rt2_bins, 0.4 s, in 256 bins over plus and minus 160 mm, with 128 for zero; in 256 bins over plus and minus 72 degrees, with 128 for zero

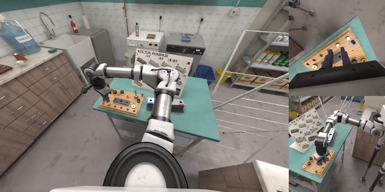R 651 264 966, 0 0 -100, 60 80 0, 25. Camera 248 2 1462, 66 1 -75, 2 -100 0

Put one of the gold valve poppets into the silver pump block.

0 130 128 122 128 128 128 197
